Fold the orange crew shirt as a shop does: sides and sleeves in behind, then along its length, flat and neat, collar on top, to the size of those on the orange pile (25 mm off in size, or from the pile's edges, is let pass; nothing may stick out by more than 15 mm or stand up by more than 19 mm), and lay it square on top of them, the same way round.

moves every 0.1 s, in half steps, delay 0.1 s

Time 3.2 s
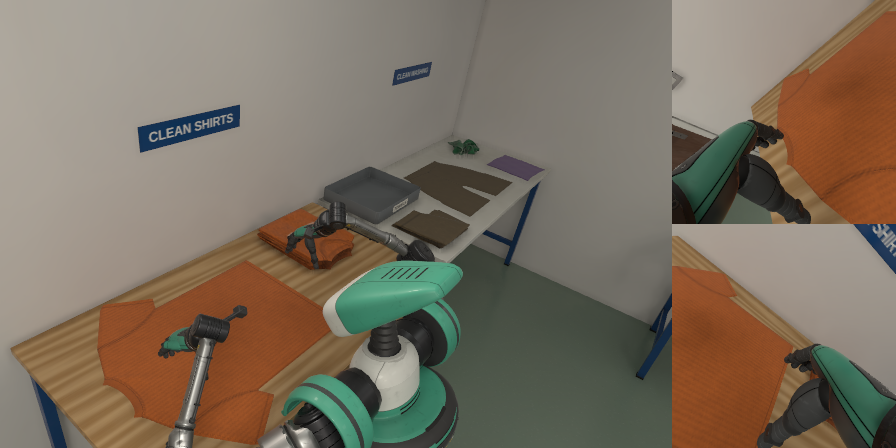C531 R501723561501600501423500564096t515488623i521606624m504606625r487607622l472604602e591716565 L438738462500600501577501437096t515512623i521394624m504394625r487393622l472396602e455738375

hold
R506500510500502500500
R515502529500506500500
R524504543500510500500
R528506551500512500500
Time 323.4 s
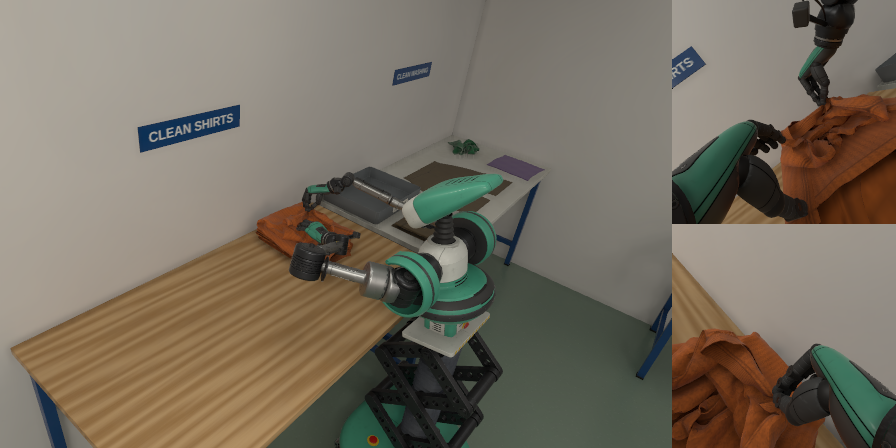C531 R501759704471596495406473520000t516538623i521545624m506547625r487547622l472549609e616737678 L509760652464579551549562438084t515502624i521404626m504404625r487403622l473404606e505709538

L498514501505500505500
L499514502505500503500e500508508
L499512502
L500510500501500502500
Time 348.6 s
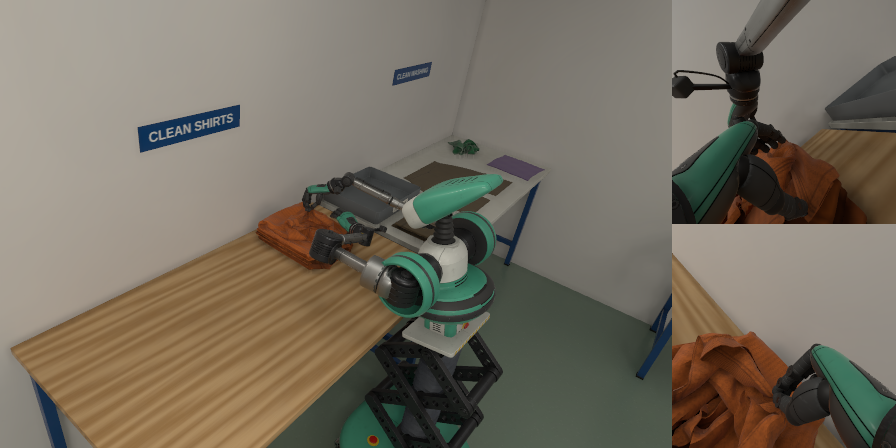C531 R501759704471596495406473520000t516538622i521545624m506547625r487547622l472549609e616737678 L542765690471574561536567435083t516502625i521404626m504404625r487403622l473404606e519720576

L490506491e497494495
L491506494
L491506494t495508498
L493506494
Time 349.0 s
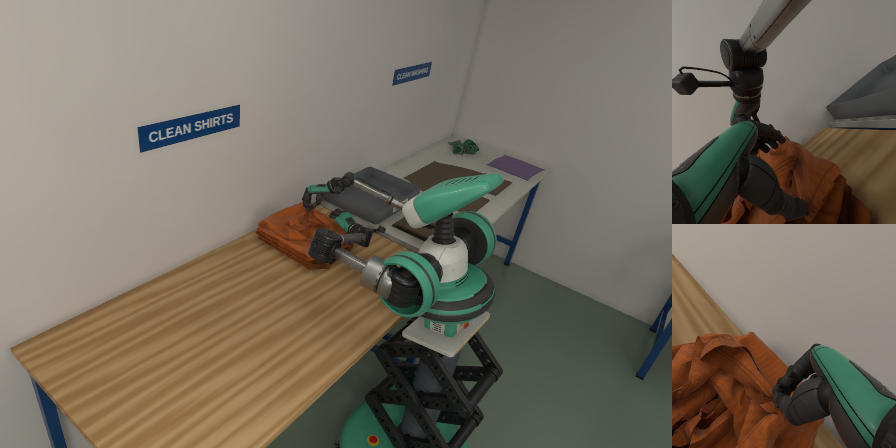C531 R502759704471596495406473520000t516538622i521545624m506547625r487547622l472549609e616737678 L541765689471574561536567435084t516503624i521404626m504404625r487403622l473404606e518718575

Lt494508498
L497506497
hold
Lt494507497
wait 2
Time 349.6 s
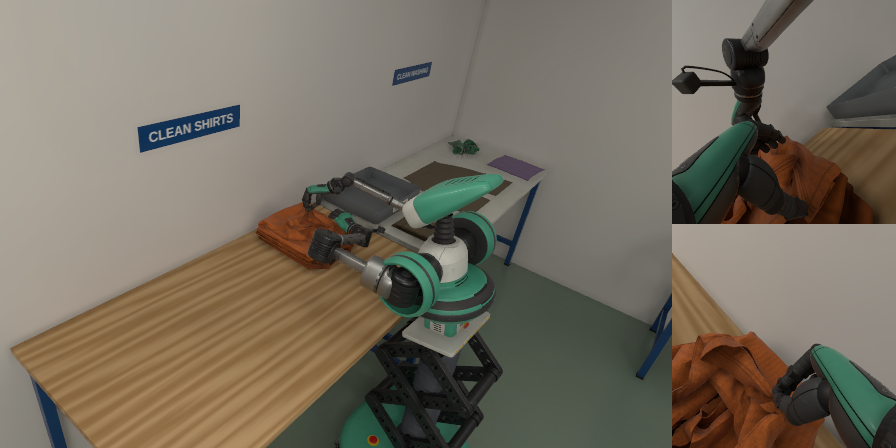C531 R501759704471596495406473520000t516538622i521545624m506547625r487547622l472549609e616737678 L541765688471574561536567435084t515503624i521404626m504404625r487403622l473404606e518718574

L497504497
L493504494t496505499
L492504492t496504499
L492504492t497503499
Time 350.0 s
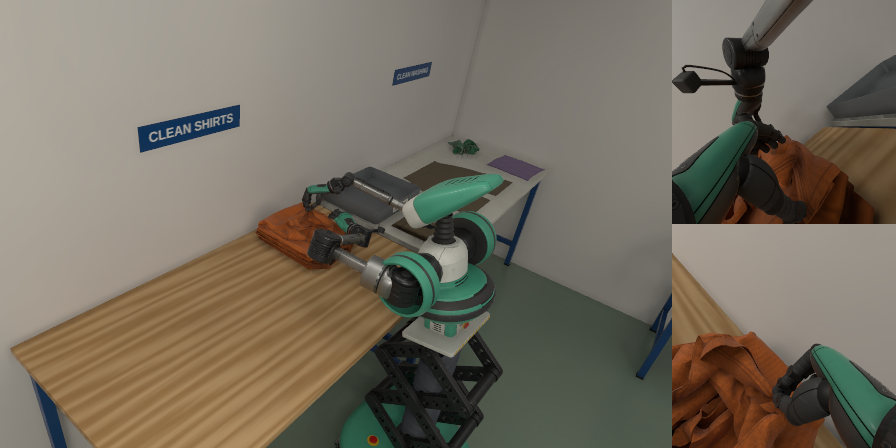C531 R501759704471596495406473520000t516538622i521545624m506547625r487547622l472549609e616737678 L540766688471574560536567435084t514503623i521404626m504404625r487403622l473404606e518718574

L492504492
L490504491
L490502489t498505499
L488502489t498505499
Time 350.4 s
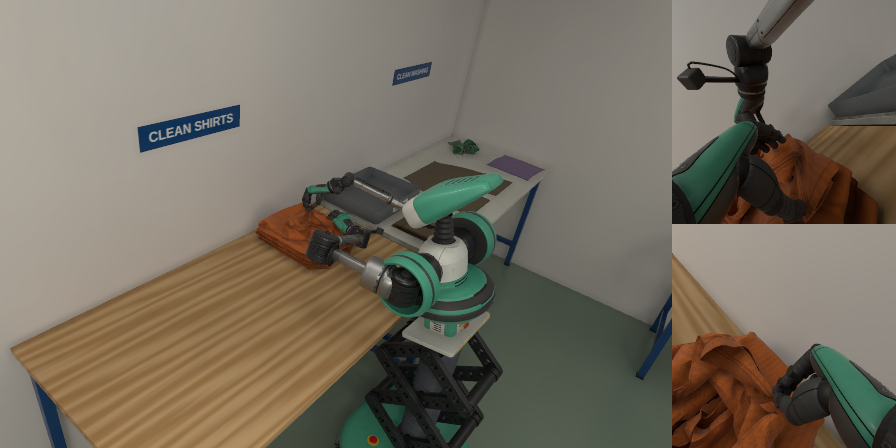C531 R501759704471596495406473520000t516538622i521545624m506547625r487547622l472549609e616737678 L539766686471574560536567435083t514501623i521404626m504404625r487403622l473404606e516718572

L488502489
L488502489
L488502489t498504499
L490502489
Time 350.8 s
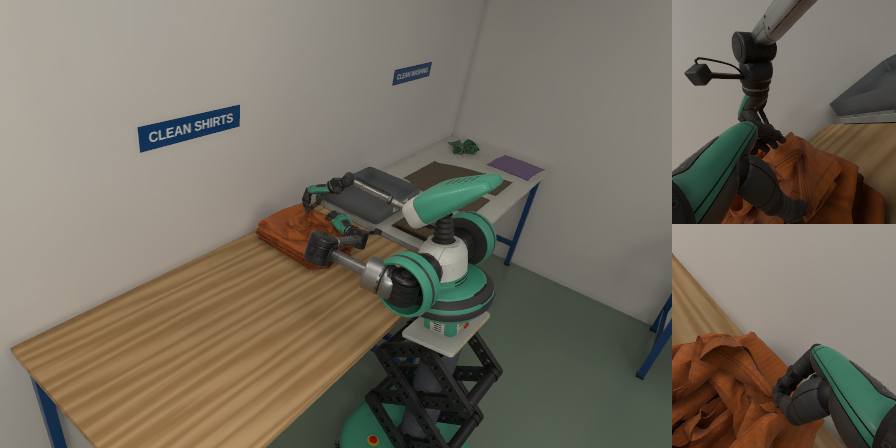C531 R501759704471596495406473520000t516538622i521545624m506547625r487547622l472549609e616737678 L537766684471574561536567435083t514502623i521404626m504404625r487403622l473404606e515718570

L490502489
L490502489e496494493
L492502492t499504499
L493502494
